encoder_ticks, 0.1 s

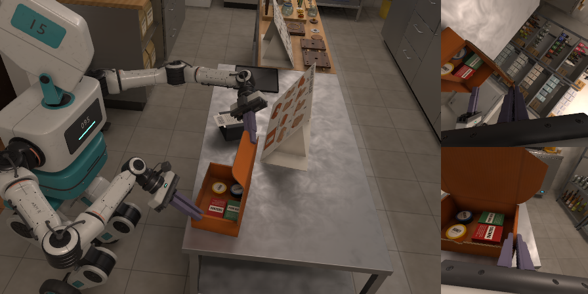R joints 82 35 -87 119 -149 85 84, 571 -98 73, 80 3 -60, 3 -100 -1, 9. L joints 91 34 -75 49 -37 65 69, 685 115 249, 30 -90 -31, 75 2 67, 2. Torso joints 215. Base. Camera 785 -789 1023, -16 73 -67, 96 26 5
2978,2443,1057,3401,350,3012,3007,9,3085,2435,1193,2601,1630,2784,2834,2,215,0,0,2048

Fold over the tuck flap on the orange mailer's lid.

2980,2443,1059,3399,362,3011,2999,0,3058,2477,1194,2680,1656,2707,2733,0,214,0,0,2048
